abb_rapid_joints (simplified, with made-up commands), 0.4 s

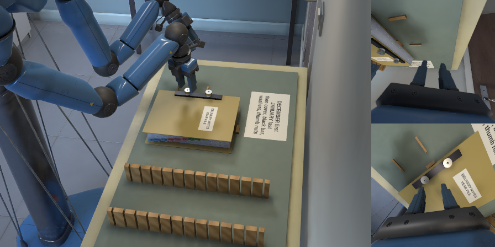R joints -50 37 81 -1 -111 166, 450 220 137, 8 8 -99, 90 -44 4, 41. L joints 53 7 120 40 -108 -53, 429 454 147, 61 -22 -77, 34 94 0, 31. Torso joints 668. Base. Camera 792 -1097 1214, -19 71 -68, 98 21 -6
T_ROB_R: MoveAbsJ [-49.9,36.8,81.1,-0.6,-111.3,165.8], v10, fine, tool0;
T_ROB_R: g_MoveTo 40.5;
T_ROB_L: MoveAbsJ [53.3,7.2,120.0,40.4,-108.2,-53.1], v10, fine, tool0;
T_ROB_L: g_MoveTo 31.4;
Set_torso [667.6];
Set_base [0.0,0.0,0.0];

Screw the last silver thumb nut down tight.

T_ROB_R: MoveAbsJ [-44.8,25.4,106.4,-0.5,-111.3,160.6], v300, fine, tool0;
T_ROB_L: MoveAbsJ [53.3,7.2,119.9,40.4,-108.2,-53.2], v10, fine, tool0;
Set_base [-0.1,-0.2,0.0];
